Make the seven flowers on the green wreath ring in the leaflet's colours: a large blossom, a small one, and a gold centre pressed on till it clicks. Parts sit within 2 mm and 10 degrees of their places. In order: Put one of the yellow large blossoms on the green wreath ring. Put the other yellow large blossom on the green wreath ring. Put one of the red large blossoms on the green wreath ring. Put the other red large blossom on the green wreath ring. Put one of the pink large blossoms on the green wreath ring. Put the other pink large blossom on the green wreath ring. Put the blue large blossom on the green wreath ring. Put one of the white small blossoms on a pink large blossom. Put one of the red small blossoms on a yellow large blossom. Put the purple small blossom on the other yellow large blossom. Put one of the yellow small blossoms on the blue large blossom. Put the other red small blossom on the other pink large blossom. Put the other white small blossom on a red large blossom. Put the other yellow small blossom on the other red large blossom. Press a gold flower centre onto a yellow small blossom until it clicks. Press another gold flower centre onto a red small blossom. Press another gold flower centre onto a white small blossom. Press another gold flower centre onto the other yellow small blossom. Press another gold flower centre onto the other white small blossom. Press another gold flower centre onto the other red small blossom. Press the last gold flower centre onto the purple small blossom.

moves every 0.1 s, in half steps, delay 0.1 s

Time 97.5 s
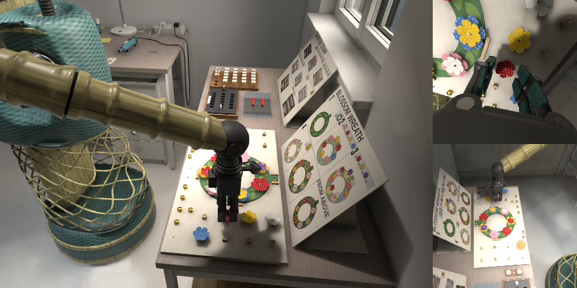C538 R507659387500600500504500400046e400550370

hold
R500504500
R502510499
R503514501500502500500
R501516502
R498512501
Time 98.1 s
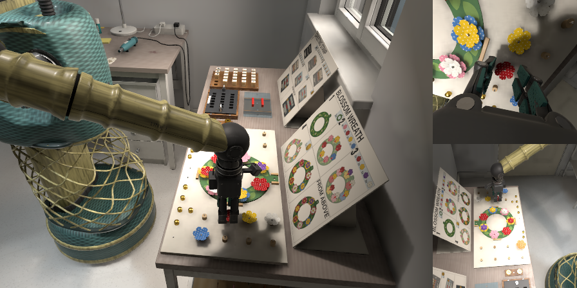C538 R508662387500600500503501400046e402551370

R498508501
hold
hold
hold
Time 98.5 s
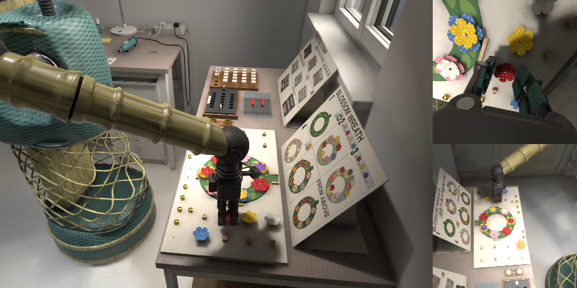C538 R508663387500600500503500400046e402551370

R500500500500500500492
hold
hold
hold
R499492503
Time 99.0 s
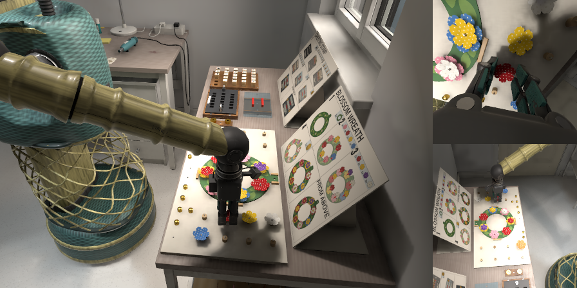C538 R508663386500600501503501400039e402551370

R499482503
R503474512500496500500e494494501
R508468533500492500500e501490506
R513474560500490500500e516484518
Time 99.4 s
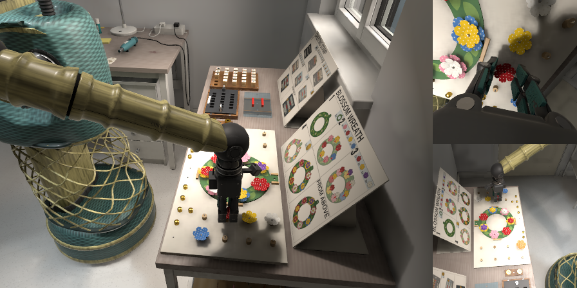C538 R508660387500600501504501400039e401550370

R518482587500488500500e532480530
R522492601500486500500e544482537
R524496607500486500500e549482542
R523502606500488500500e550486544
